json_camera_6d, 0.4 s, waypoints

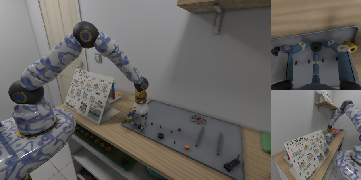R 29 202 760, 0 93 38, -27 -36 89, 42, tips 0 -29 146, 25 14 146, -25 14 146. Base. Camera 504, 0 -92 -38
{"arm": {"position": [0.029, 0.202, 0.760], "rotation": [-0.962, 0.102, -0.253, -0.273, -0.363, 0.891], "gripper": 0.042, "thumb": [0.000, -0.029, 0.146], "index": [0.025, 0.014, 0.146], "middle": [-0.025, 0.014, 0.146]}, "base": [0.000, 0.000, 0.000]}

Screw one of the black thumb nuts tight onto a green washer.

{"arm": {"position": [0.029, 0.209, 0.763], "rotation": [-0.962, 0.105, -0.252, -0.273, -0.363, 0.891], "gripper": 0.039, "thumb": [0.000, -0.027, 0.147], "index": [0.023, 0.013, 0.147], "middle": [-0.023, 0.013, 0.147]}, "base": [0.000, 0.000, 0.000]}
